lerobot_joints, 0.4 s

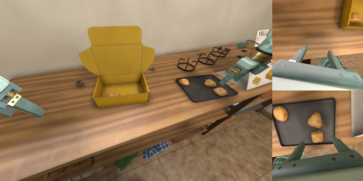R joints 130 81 -100 89 -124 114 -41, 517 -526 86, 13 3 -99, 19 -98 -1, 90. L joints 151 66 -101 134 -106 116 19, 408 262 160, 17 0 -99, -16 -99 -3, 70. Torso joints 154. Base. Camera 236 -12 367, 70 -11 -70, -15 -99 0
{"right_j1.pos": 130.2, "right_j2.pos": 80.9, "right_j3.pos": -100.4, "right_j4.pos": 89.1, "right_j5.pos": -123.7, "right_j6.pos": 114.5, "right_j7.pos": -40.6, "right_grip.pos": 82, "left_j1.pos": 150.8, "left_j2.pos": 66.4, "left_j3.pos": -100.8, "left_j4.pos": 134.4, "left_j5.pos": -106.1, "left_j6.pos": 116.3, "left_j7.pos": 19.2, "left_grip.pos": 63, "t1.pos": 154.5, "forward.pos": 0.0, "left.pos": 0.0, "turn_left.pos": 0.0}

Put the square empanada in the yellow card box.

{"right_j1.pos": 125.9, "right_j2.pos": 82.4, "right_j3.pos": -100.6, "right_j4.pos": 91.5, "right_j5.pos": -121.7, "right_j6.pos": 108.2, "right_j7.pos": -36.2, "right_grip.pos": 74, "left_j1.pos": 150.8, "left_j2.pos": 66.4, "left_j3.pos": -100.8, "left_j4.pos": 134.4, "left_j5.pos": -106.1, "left_j6.pos": 116.3, "left_j7.pos": 19.2, "left_grip.pos": 63, "t1.pos": 154.4, "forward.pos": 0.0, "left.pos": 0.0, "turn_left.pos": 0.0}
